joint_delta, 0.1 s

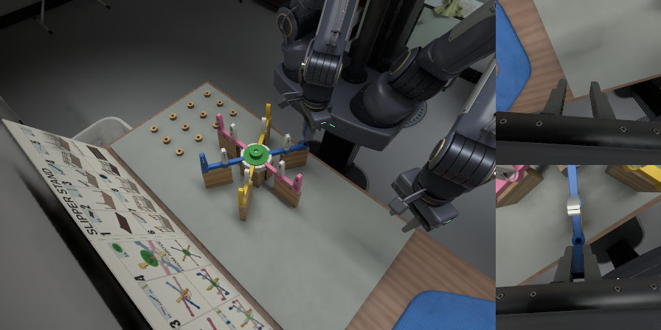R joints -81 50 -45 110 25 48 55, 312 61 166, 0 0 -100, -50 -86 0, 12. L joints 15 14 -6 105 -21 56 -34, 395 379 209, 0 0 -100, -40 -92 0, 32. Torso joints 535. Base. Camera 814 332 817, -39 -41 -83, -70 71 -2

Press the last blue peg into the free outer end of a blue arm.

R514512511503507483491488 B500500500
